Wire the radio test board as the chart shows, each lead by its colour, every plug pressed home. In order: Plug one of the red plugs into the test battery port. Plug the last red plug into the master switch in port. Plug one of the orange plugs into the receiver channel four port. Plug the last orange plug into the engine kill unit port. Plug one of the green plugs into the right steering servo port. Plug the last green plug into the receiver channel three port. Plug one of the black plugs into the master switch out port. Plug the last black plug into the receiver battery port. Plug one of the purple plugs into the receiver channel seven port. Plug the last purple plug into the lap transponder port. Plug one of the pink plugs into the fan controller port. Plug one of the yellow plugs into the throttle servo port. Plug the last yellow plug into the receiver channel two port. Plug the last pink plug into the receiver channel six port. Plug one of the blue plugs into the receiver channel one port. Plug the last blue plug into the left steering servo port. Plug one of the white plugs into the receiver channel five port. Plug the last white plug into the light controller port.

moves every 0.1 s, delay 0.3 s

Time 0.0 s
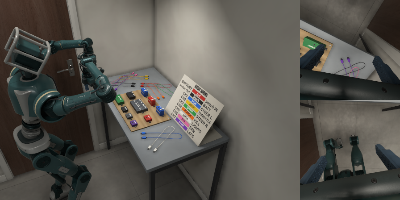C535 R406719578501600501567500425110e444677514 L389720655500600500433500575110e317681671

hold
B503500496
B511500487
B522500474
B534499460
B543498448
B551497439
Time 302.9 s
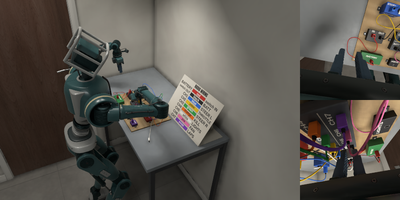C535 R470762623470574560411500455013e514709521 L439732677508600504545500411025e363699680

R500508497
R500508499
R499507500
R500508500
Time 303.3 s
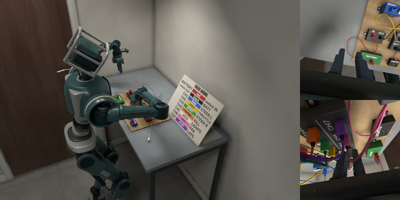C535 R470765621470574561411500455013e514711520 L439732677508600504545500411025e363699680

R500509500
R500509500
R499510500
R499509500
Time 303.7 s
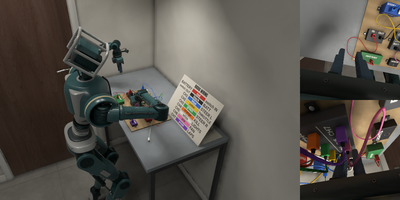C535 R470767621470573561411500455013e514712519 L439732676508600504545500411025e363699680

R500508500
R500510500
R500511500
hold
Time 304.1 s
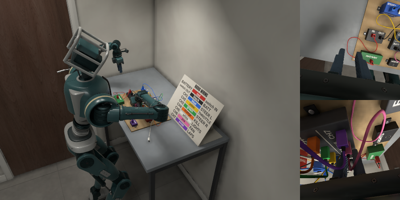C535 R470768621470573562411501455013e514713519 L439732676508600504545500411025e363699680

hold
R500501501500500500500
R500502501499500500500
R500503500497500500500
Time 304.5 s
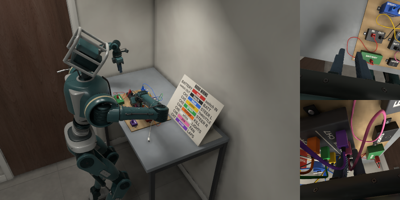C535 R470768621470572562411501455013e514713519 L439732676508600504545500411025e363699680

hold
hold
hold
hold
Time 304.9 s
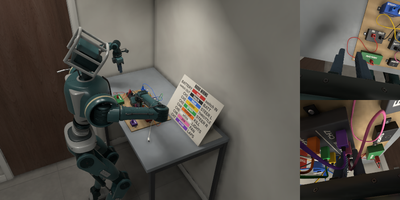C535 R470768621469573561411500455013e514713519 L439732677508600504545500411025e363699680

hold
hold
hold
hold
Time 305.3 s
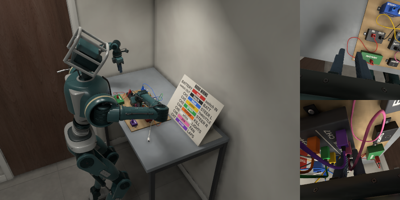C535 R470768621469573561411500455013e514713519 L439732677508600504545500411025e363699680

hold
hold
hold
hold
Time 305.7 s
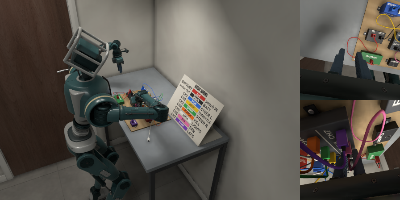C535 R470768621469573561411500455013e514713519 L439732677508600504545500411025e363699680

hold
hold
hold
hold
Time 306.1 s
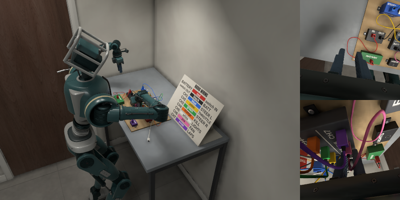C535 R470768621469573561411500455013e514713519 L439732677508600504545500411025e363699680

hold
hold
hold
hold
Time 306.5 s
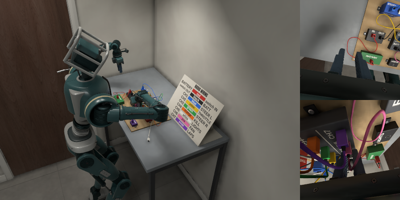C535 R470768621469573561411500455013e514713519 L439732677508600504545500411025e363699680

hold
hold
hold
hold
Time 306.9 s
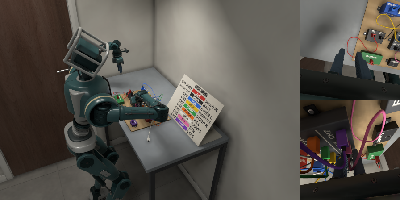C535 R470768621469573561411500455013e514713519 L439732677508600504545500411025e363699680

hold
hold
hold
hold
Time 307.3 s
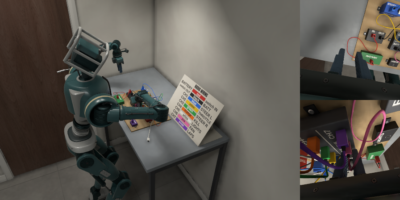C535 R470768621469573561411500455013e514713519 L439732677508600504545500411025e363699680

hold
hold
hold
hold
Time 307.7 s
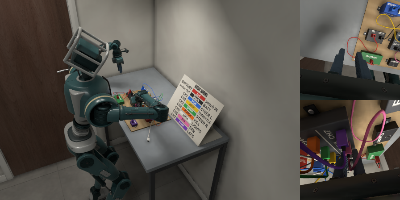C535 R470768621469573561411500455013e514713519 L439732677508600504545500411025e363699680

hold
hold
hold
hold
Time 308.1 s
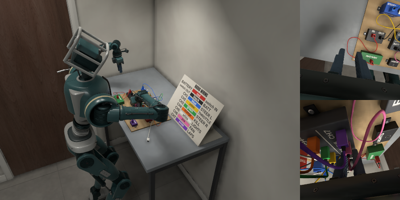C535 R470768621469573561411500455013e514713519 L439732677508600504545500411025e363699680

hold
hold
hold
hold
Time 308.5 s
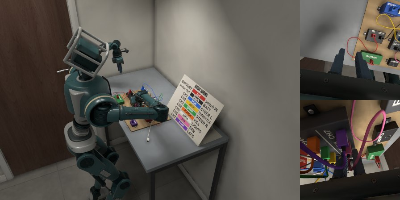C535 R470768621469573561411500455013e514713519 L439732677508600504545500411025e363699680

hold
hold
hold
hold
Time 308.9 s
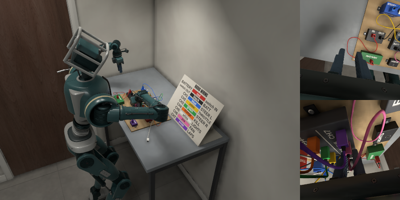C535 R470768621469573561411500455013e514713519 L439732677508600504545500411025e363699680

hold
hold
R500500500500500500500
hold
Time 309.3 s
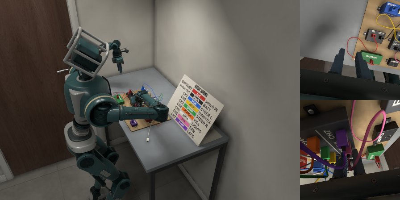C535 R470768621469573561411500455013e514713519 L439732677508600504545500411025e363699680

hold
hold
hold
R500500500500500500512
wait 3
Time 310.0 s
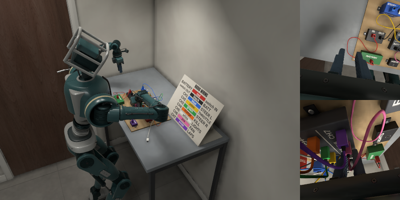C535 R470768621469573561411500455013e514713519 L439732677508600504545500411025e363699680

R501499498
R504497492499500500500
R508489484
R512475475499501500500
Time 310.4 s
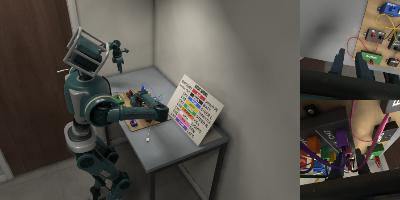C535 R470768621469573561411500455025e514713519 L439732677508600504545500411025e363699680

R513461471494502499500
R511451472485503498500
R510451470476505497500
R512457460471506496500e496446500
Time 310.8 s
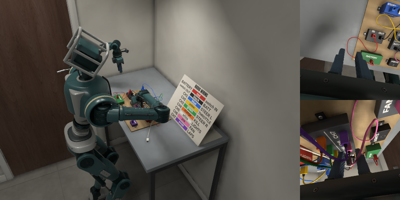C535 R474760613470574560410499456025e516705510 L439732677508600504545500411025e363699680

R515469449469507495500
R518480443469507494500
R519490441469507494500
R519499441469507494500
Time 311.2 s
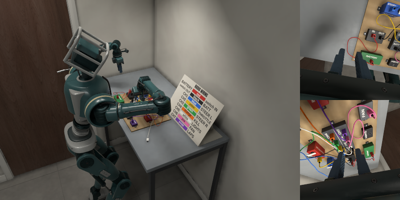C535 R478741598478592533407491465025e515685508 L439732677508600504545500411025e363699680

R519507440468507494500e496487498
R518516441468507493500e497491501
R517525445469507492500
R516534450470506492500
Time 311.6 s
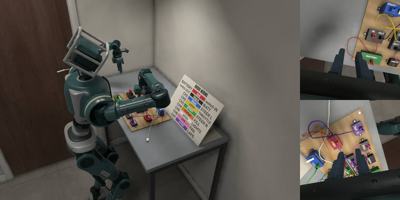C535 R486738573489599492403487481025e513677505 L439732677508600504545500411025e363699680

R514540456471505492500
R510543463473505492500
R507540473478504494500
R504529484486502496500
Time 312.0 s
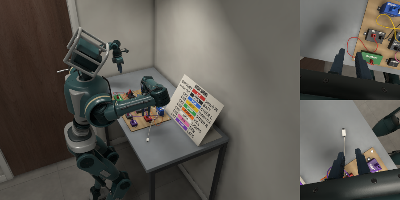C535 R494750551496587452400493495025e513680509 L439732677508600504545500411025e363699680

R502517492494500498500
R500507497
hold
hold
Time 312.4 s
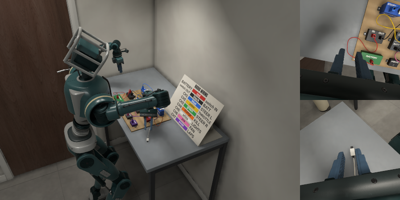C535 R496764541499571430400500501025e514688517 L439732677508600504545500411025e363699680

R500495502
R500491502
R499491501
R499495500
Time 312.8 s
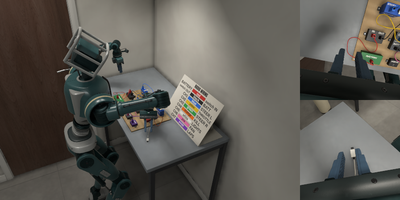C535 R496765540500571430400500501025e514688517 L439732677508600504545500411025e363699680

R499501499499501500500
R499507498
R500507498500500500500
hold
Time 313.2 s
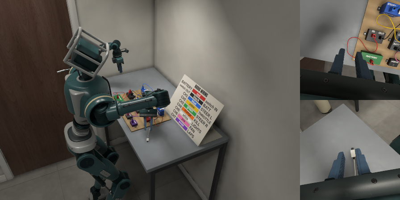C535 R496762541500571430400500501025e514687516 L439732677508600504545500411025e363699680

hold
hold
R499506496e500500500
R498513492501501500500
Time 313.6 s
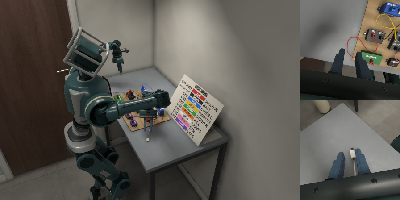C535 R496764540499571430400500501025e514688516 L439732677508600504545500411025e363699680

R498521491
R499526492501501500500
R499523495
R499516498
